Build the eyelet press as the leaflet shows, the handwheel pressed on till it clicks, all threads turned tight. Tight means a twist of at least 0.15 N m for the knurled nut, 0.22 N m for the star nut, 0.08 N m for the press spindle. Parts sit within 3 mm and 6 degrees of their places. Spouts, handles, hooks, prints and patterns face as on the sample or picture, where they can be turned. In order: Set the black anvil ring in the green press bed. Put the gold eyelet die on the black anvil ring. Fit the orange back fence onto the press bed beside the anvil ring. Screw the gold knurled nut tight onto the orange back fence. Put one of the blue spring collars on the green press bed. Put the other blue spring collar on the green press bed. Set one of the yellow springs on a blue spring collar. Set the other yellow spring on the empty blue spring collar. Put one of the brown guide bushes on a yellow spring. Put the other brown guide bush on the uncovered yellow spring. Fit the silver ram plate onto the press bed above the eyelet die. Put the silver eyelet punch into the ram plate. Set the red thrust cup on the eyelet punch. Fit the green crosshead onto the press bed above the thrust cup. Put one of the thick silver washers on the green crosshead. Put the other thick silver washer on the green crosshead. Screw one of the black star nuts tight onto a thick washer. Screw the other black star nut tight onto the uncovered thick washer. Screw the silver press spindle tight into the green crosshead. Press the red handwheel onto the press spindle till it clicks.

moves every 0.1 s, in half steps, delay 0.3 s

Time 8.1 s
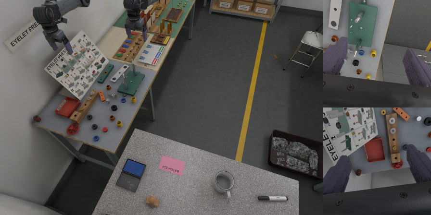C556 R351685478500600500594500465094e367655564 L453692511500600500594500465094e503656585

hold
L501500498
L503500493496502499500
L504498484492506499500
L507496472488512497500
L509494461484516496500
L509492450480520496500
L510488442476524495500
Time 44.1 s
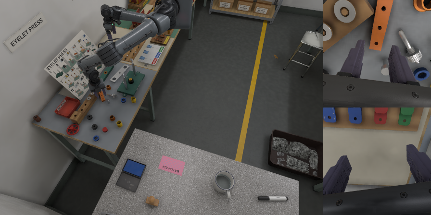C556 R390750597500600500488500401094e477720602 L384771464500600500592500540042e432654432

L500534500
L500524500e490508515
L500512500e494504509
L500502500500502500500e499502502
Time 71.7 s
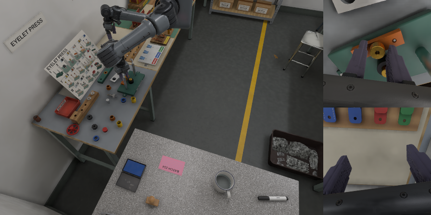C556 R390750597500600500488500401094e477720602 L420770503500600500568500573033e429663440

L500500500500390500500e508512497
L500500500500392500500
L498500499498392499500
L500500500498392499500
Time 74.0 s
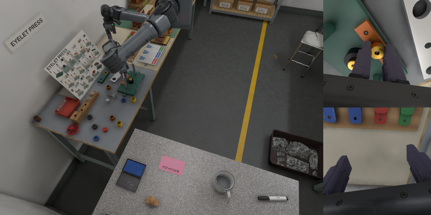C556 R390750597500600500488500401094e477720602 L420770503500600500478500597022e431667438

L500500500500608500500
L500500500500608500500
L500500500500610500500e489480506
L500500500500610500500
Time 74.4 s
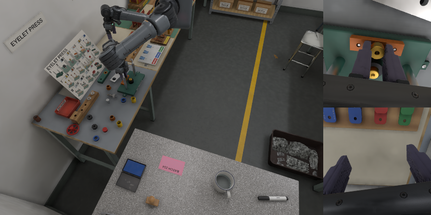C556 R390750597500600500488500401094e477720602 L420770503500600500557500582022e429664440

L500500500501608498500
L501500498501602498510
L501500498500574500500
L498500499500534500500
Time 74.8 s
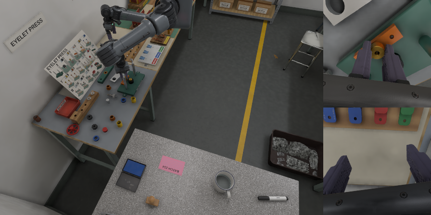C556 R390750597500600500488500401094e477720602 L420770503500600500599500513022e427660441

L498500499501472498500
L500498500500418500500e505506493
L502500501500396500500
L500500500500390500500
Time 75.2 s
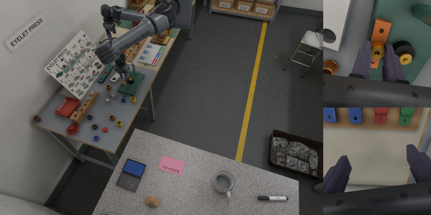C556 R390750597500600500488500401094e477720602 L420770503500600500596500472032e426659441

L501500498500390500500
L500500500500392500500
L500500500500392500500e508514497
L500500500500390500500
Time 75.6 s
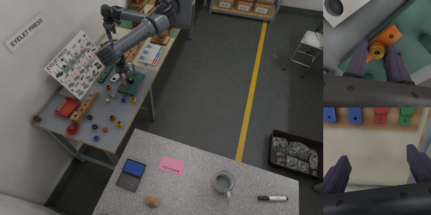C556 R390750597500600500488500401094e477720602 L420770503500600500587500549032e429663439

L500500500500390500500
L500500500498392499500
L500500500500392500500
L499500502500392500500e506510496
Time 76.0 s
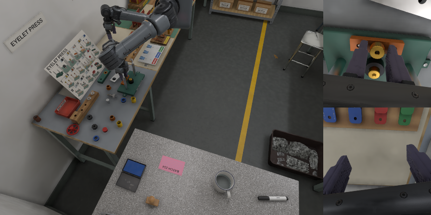C556 R390750597500600500488500401094e477720602 L420770503500600500523500597032e431666438

L500500500500392500500
L500500500500396500484
L500502500500426500500
L500502500498466499500
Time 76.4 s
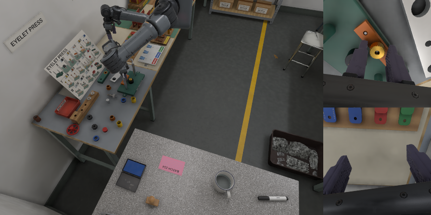C556 R390750597500600500488500401094e477720602 L420770503500600500443500582032e433669437

L500500500500528500500
L500500500500582500500e490484503
L501500498500604500500
L500498500500608500500
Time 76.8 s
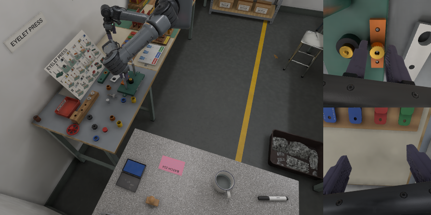C556 R390750597500600500488500401094e477720602 L420770503500600500415500553032e433671437

L500500500500610500500
L500500500500610500500
L500500500500610500500e489482506
L500500500500608500500
